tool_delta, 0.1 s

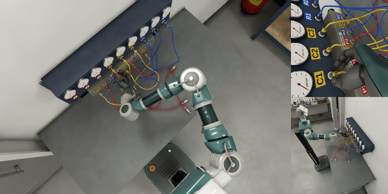R -143 985 348, -68 0 73, 56 64 52, 24, tips 15 27 124, 24 66 125, 6 66 125, -10 40 66, -22 39 60. Base. Camera 1322, 0 97 22, 100 0 0

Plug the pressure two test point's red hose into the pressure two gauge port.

R521487462500500500499t500500500i500500500m500500500r500500500l500500500 B500500500
